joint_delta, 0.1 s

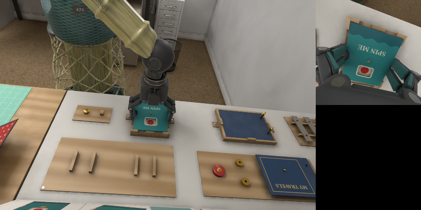R joints 121 -8 46 88 -45 -50 78, 703 228 24, 0 3 -100, 22 97 3, 110. Torso joints 540. Camera 1161 79 540, -68 25 -69, 22 97 13

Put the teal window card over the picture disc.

R503497496503496506504495
